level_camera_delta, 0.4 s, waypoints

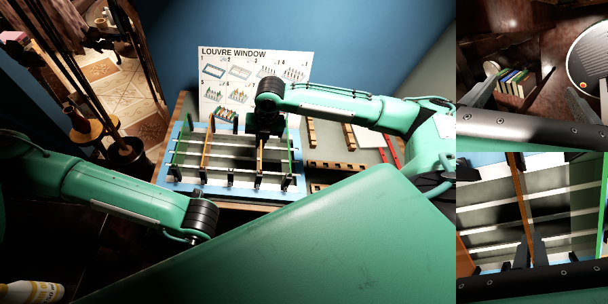R 108 579 428, 0 100 0, 100 0 -9, 6. L -159 622 124, -48 87 -3, 82 44 -36, 110. Base. Head -24 56. Camera 713, 0 83 56, 100 0 0

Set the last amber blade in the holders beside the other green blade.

R499508499500500500494 L500500499501500500500 B500500500 E500500
